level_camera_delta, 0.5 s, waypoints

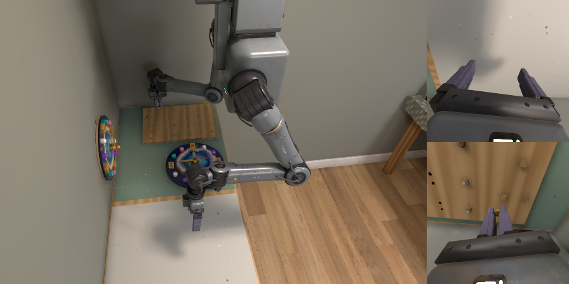R -289 1154 1428, 0 100 1, -90 0 -43, 13. L -47 1062 638, -6 98 -19, 22 -18 -96, 94. Base. Camera 1233, 2 71 70, 100 -3 0

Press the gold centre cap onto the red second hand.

R596478336500482500487 L500500500
